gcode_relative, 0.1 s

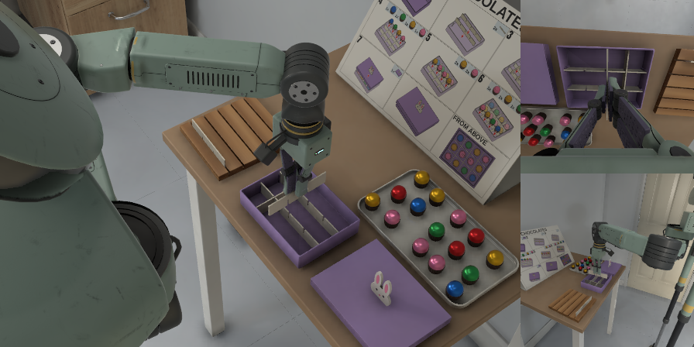R 599 143 85, 0 0 -100, -4 100 0, 1. Base. Camera 99 -472 1054, 36 53 -76, 82 -57 0

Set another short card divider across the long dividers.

G91 G1 X-0.7 Y-0.7 Z-2.4 A0.0 B0.0 C0.0 S0.0
